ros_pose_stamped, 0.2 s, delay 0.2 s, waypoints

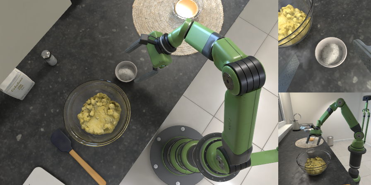R 354 247 114, -10 73 -68, 99 14 0, 104. Camera 50 273 966, 23 -3 -97, -16 -99 0
pose: {position: {x: 0.3541, y: 0.2470, z: 0.1137}, orientation: {x: -0.600, y: -0.693, z: -0.263, w: 0.302}}
gripper: {position: 0.1040}

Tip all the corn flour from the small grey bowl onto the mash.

pose: {position: {x: 0.3526, y: 0.2493, z: 0.1106}, orientation: {x: -0.596, y: -0.694, z: -0.263, w: 0.306}}
